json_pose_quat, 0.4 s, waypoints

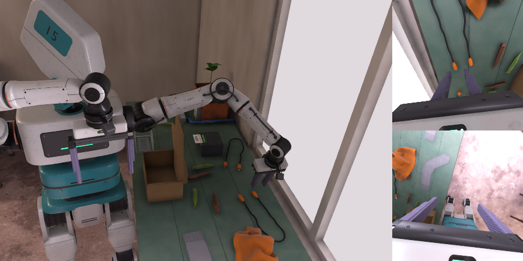R 367 63 431, 0 0 -100, 0 -100 0, 128. L 222 693 99, -32 0 -95, -9 -100 3, 40. Base. Camera 1120 5 1052, -77 33 -54, 36 93 6
{"right": {"position": [0.367, 0.063, 0.431], "rotation": [0.001, -1.000, 0.000, 0.000], "gripper": 0.128}, "left": {"position": [0.222, 0.693, 0.099], "rotation": [0.007, 0.986, -0.047, -0.161], "gripper": 0.040}, "base": [0.000, 0.000, 0.000]}

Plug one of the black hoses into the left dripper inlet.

{"left": {"position": [0.204, 0.703, 0.063], "rotation": [0.002, 0.984, 0.008, -0.176]}}
